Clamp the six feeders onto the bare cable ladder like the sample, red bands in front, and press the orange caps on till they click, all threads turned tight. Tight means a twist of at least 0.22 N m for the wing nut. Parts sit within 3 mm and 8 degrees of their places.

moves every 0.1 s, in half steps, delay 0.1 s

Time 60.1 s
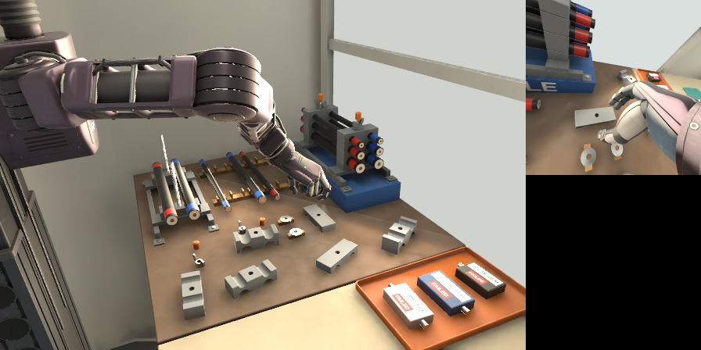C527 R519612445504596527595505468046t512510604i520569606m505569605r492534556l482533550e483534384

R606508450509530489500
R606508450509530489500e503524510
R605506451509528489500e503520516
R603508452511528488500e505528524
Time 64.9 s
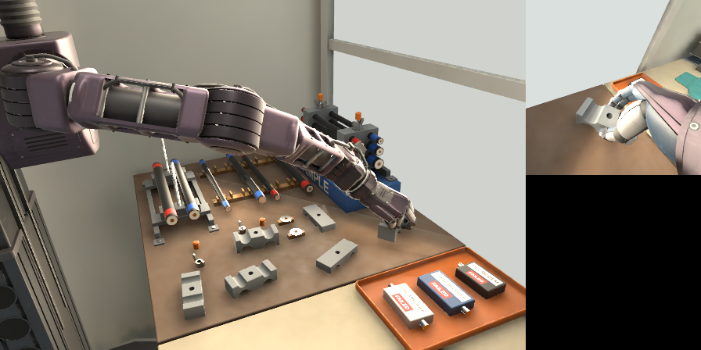C527 R559618425527589536580500440031t512514605i520557606m506558605r492534549l482534544e483547387

R432462518500458500500t502519496i499490497r499501499
R433472519501458502500t502520496m500491497
R435476519501458502500m500491497l500501499
R433478519500458500500r500501499
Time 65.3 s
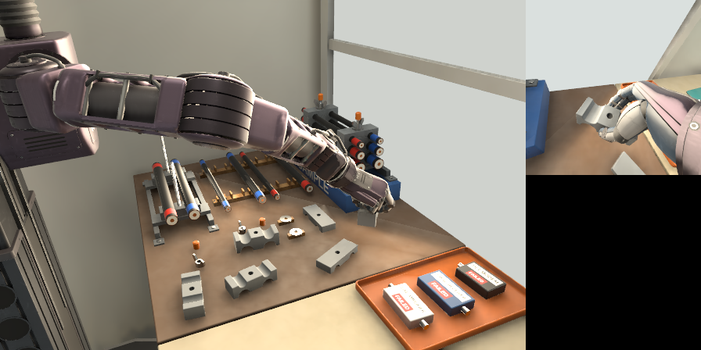C527 R547611429516589542593500464031t512514604i520557605m505558605r491535548l482535543e480540374

R432478518500458500500
R433478519500458500500
R435476519500458500500
R433476519501458502500
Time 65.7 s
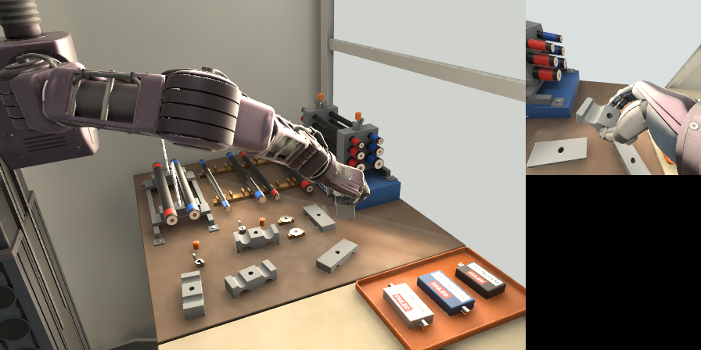C527 R534607432504589545600500491031t512514604i521557605m506558605r491536547l482535542e476536366

R432478518501458502500e480490468
R433478519501458502500e482492472
R435478519500458500500e482496474
R435476521500458500500e482494474
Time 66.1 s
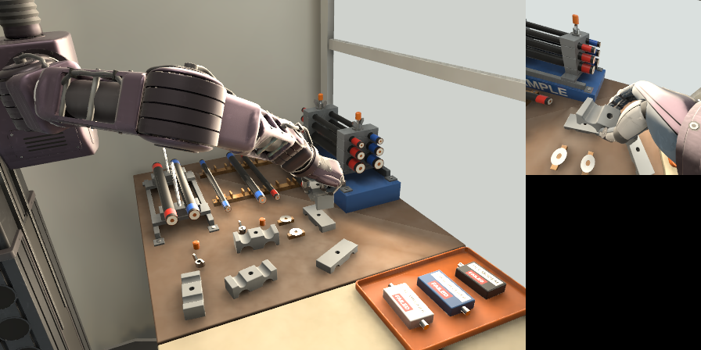C527 R522604435493589544599501515031t512514604i521557605m506558605r491536547l482535542e473534360

R433476521500458500500e483496478
R433478521500458500500e486494481
R433478521500458500500e487496483
R433476521500458500500e494488493
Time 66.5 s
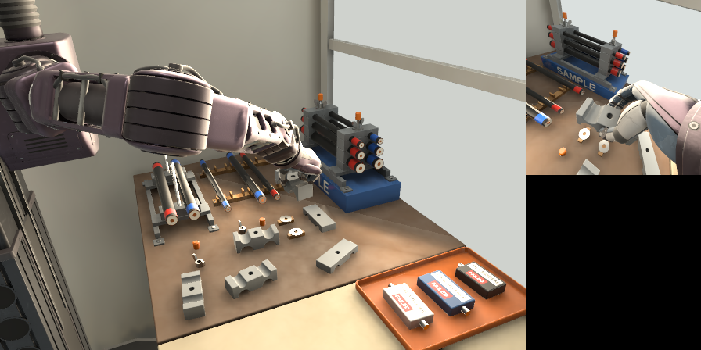C527 R508599439480589540589500545031t512514604i521557605m506558605r491536547l482535542e470533355

R433480521498458501500t503520496e493494492
R433478521498458501500e496494495
R431480522500458500500e496500495
R431476522500458500500e500498500
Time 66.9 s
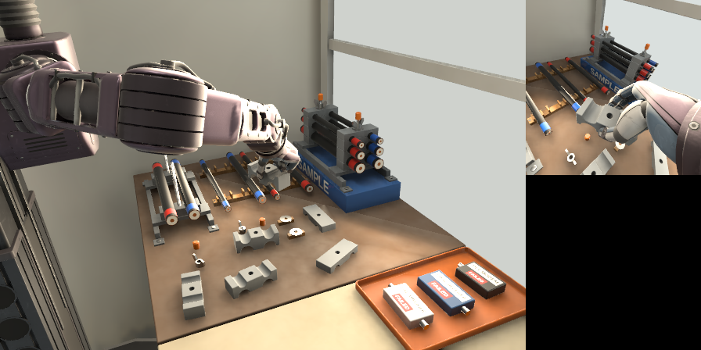C527 R495595442469590532574501568031t512514604i521557605m506558605r491536547l482535542e469532354

R431478522500458500500e504496505
R431478522501458502500e504498505
R433478521501458502500
R431478522498458501500
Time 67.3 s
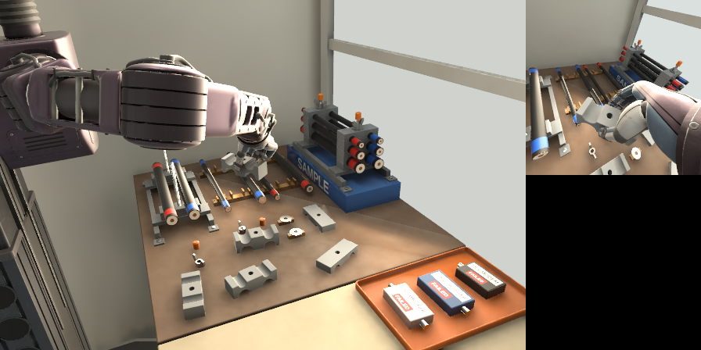C527 R484591446462589524555500584031t513514604i521557605m506557605r491536547l482535542e469531355

R433476521498458501500
R431480522500460500500
R432478524500460500500
R432478524500458500500
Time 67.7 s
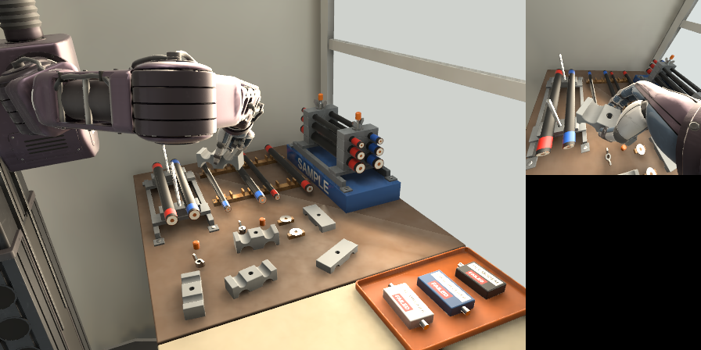C527 R469586449457590511527501596031t513514604i521557605m506557605r491536547l482535542e471531358

R431478522498458501500
R431478522501458502500
R431478522500460500500e523488543
R431478522500460500500e524488547
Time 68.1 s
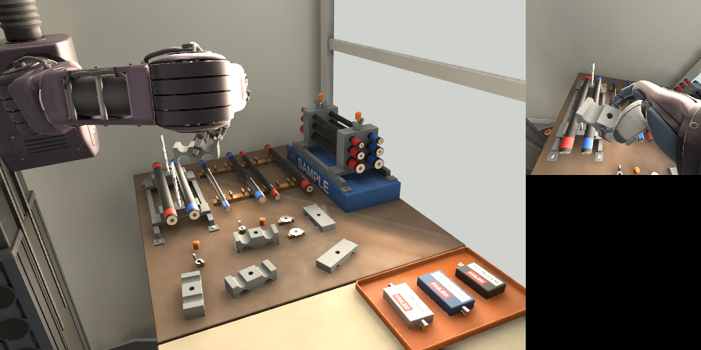C527 R458582453456590500502501600031t513514604i521557605m506557605r491536547l482535542e475530365

R431488522500460500500e524490555
R435506521499460502500
R449522517498468501500
R468534511500482500500
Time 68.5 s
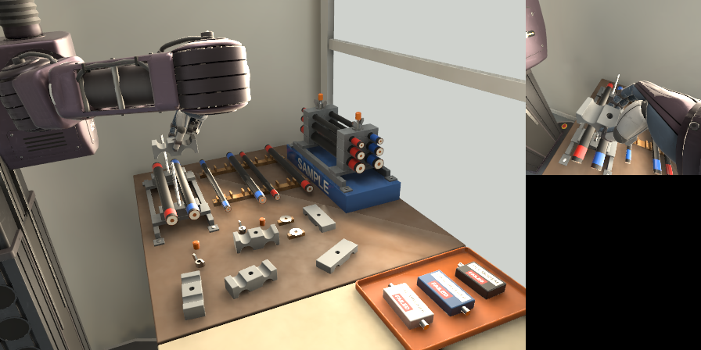C527 R443581456457589486472502596031t513514604i521557605m506557605r491536547l482535542e480529375

R485532504500492500500
R494518502
hold
R499500502t502515498i498493499m500494498
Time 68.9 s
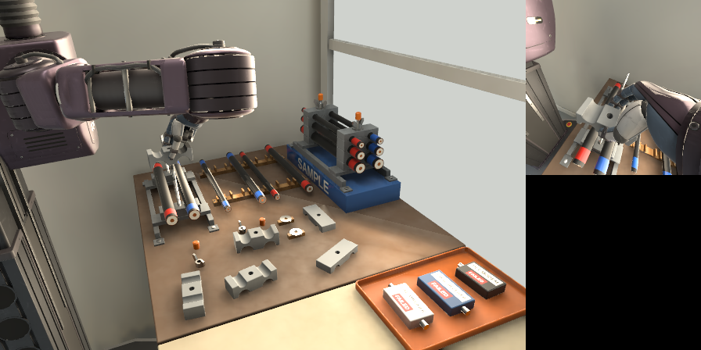C527 R441586457458589483467502594031t513514604i521557605m505557605r491536547l482535542e482532380

hold
Ri498492498
hold
R498500501
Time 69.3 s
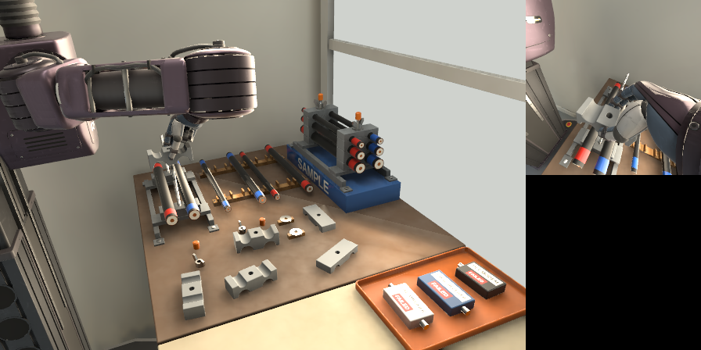C527 R441586457458589484467502594031t513514605i519558606m506558605r491536547l482535542e482532380

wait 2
R498500501502500499500
R499502502504500501500
R499504502
R499508502502500501500
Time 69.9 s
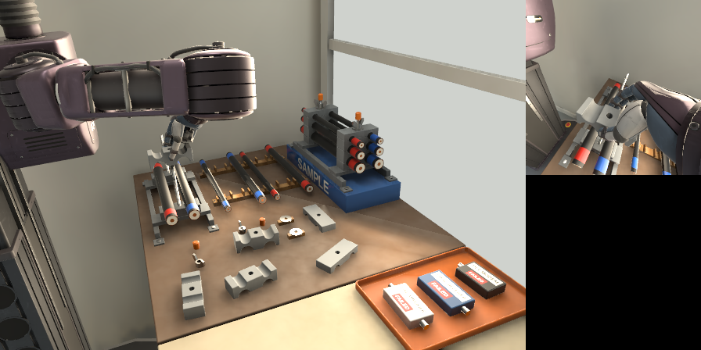C527 R441586457458590484467501594031t513513605i519557606m506558605r491536547l482535542e482532380

R498508501
R498506501t500515497i500492498
hold
hold
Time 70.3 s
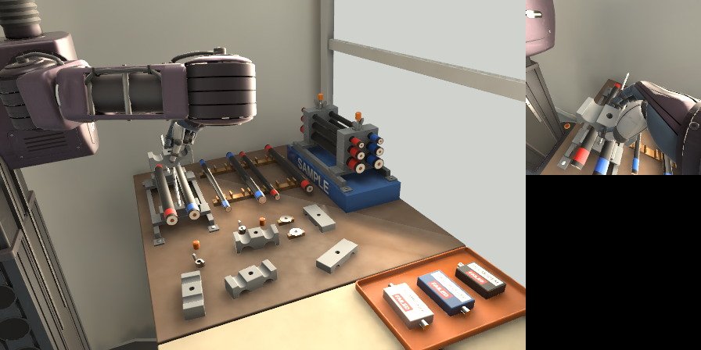C527 R441588457457589486467499594031t513513605i519557606m506558605r491536547l482535542e482534379

hold
R499514502
R499532502
R496554501
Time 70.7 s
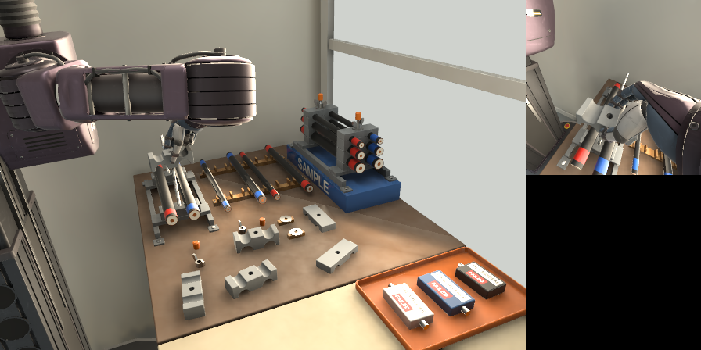C527 R441588457458589486467499594031t512513604i520557606m506558605r491536547l482535542e482534379

R498568501t502516497e502534508
R498576501t502518497i499491498m499492497e502536514
R499578502t502519496
R499572502t502520496i498490498m499491497
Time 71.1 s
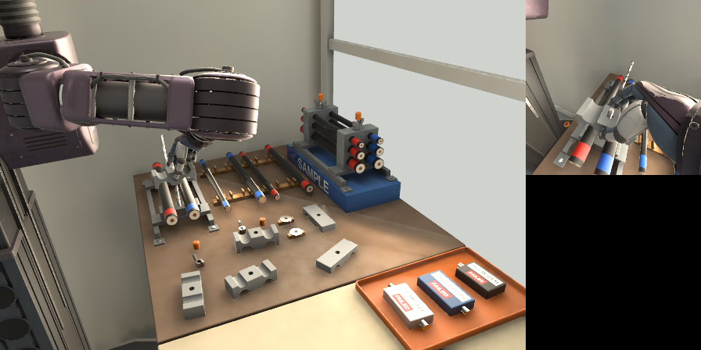C527 R441599457457589486467499594031t512514604i520557606m506558605r491536547l482535542e483541381

R498560501i498490497
R498544501
R498528501t502515498i499492498m500493498
R499514502t501505499i500498499m500498499
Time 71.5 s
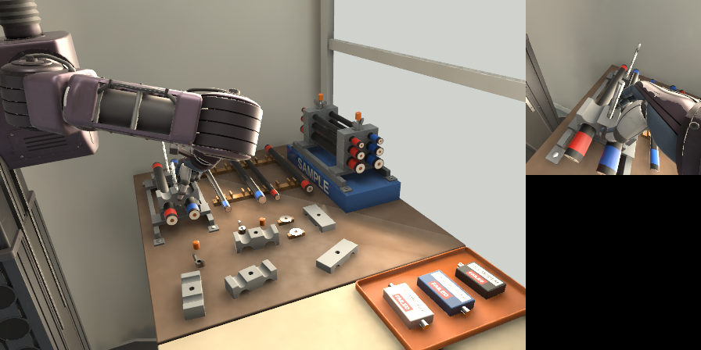C527 R441613457457589486467499594031t512514604i520557606m505557605r491536547l482535542e482549383

Rt500499500i500501500m500501500
Rt500497500i500503500m500504500
Rt499495500i500505500m500505500
Rt500494500i500511500m500509500r500499504l500499503
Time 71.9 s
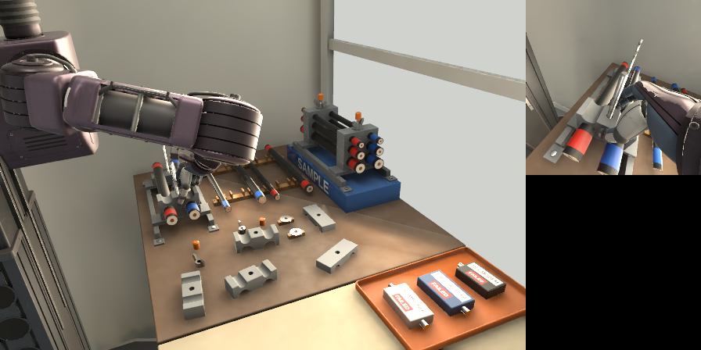C527 R441615457457589486467499594035t513511605i520559606m505559606r491536547l482535542e482550383

Rt500498500i500508500m500507500r500499503
Rt500503500i500504500m500504500r500498506l501498505
Rr500499504l500499502
Rt500503500l501498503
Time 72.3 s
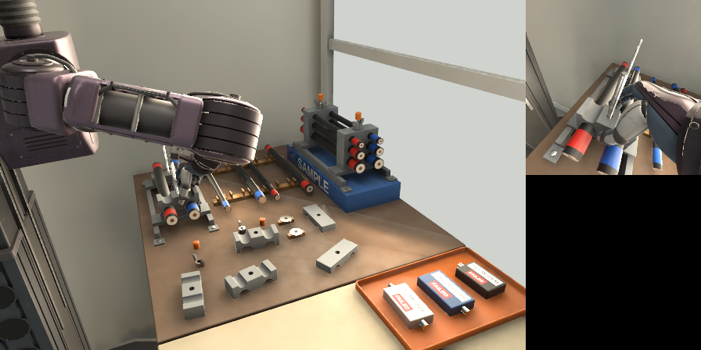C527 R441615457458589486467499594047t512507605i520568606m505567606r492535550l482534545e482550383

Rr500500502
Rr500500502l501499502
hold
Rr500500501
R500490500r500500501l500501501
R504472501
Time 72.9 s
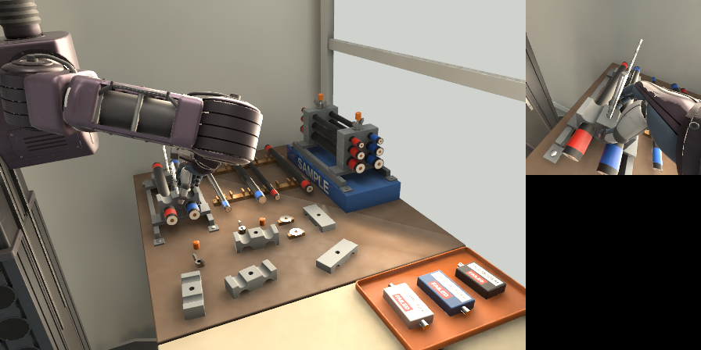C527 R441615457457589486467499594044t512511605i520567606m505567606r492534555l482532549e482550383

R522454498t500499500i500501500m500501500
R552446493500502500500
R583456486500504500500e492476467
R605474480498504501500
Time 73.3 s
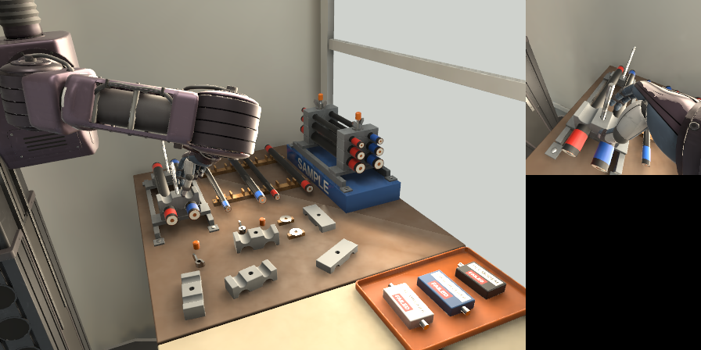C527 R445608457458590486467499595045t512511605i520568606m505568606r492534556l482533550e482546380

R614492471498504501500
R612508461500504500500
R601524448500506500500
R591538434500506500500e486520473
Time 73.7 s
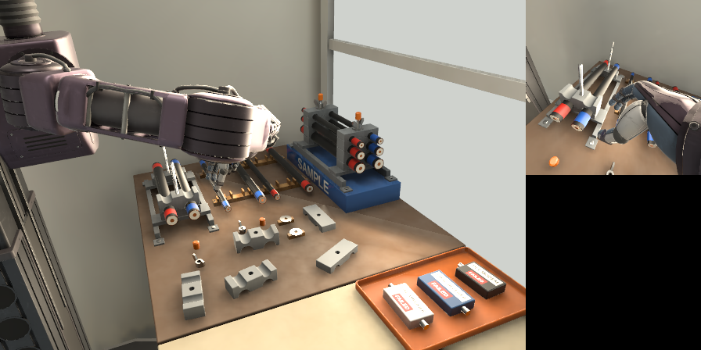C527 R467605451457589487470499595045t512510605i520568606m505568606r492534556l482533550e480546375

R574548426498506501500e486518475
R559554423498504499500e488518479
R541552432498504499500
R527540449
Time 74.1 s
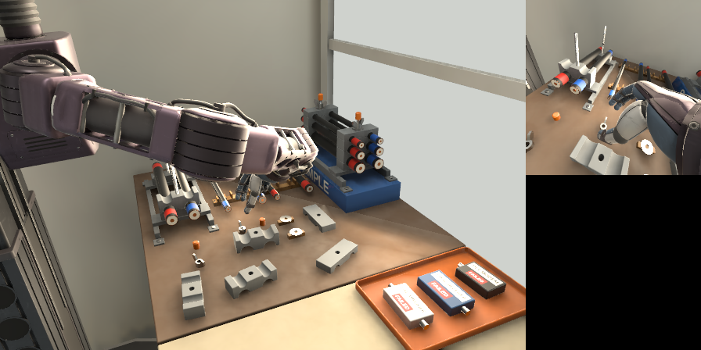C527 R482613438456589489474499597045t512510605i520568606m505568606r492534556l482533550e477550370

R514526469
R506510486
hold
hold
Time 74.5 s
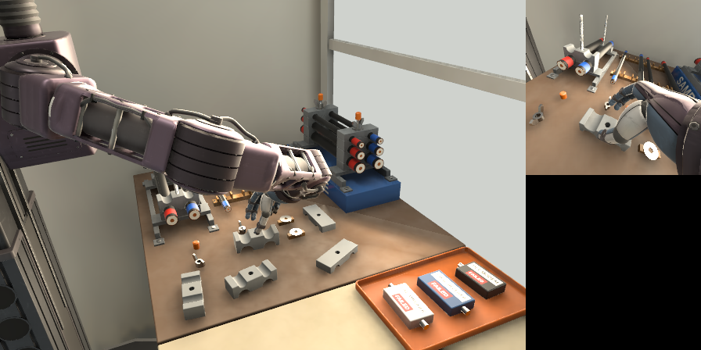C527 R486619430456589489475500597045t512510605i520568606m505568606r492534556l482533550e476552368

hold
R497516503
R499532502
R499544502
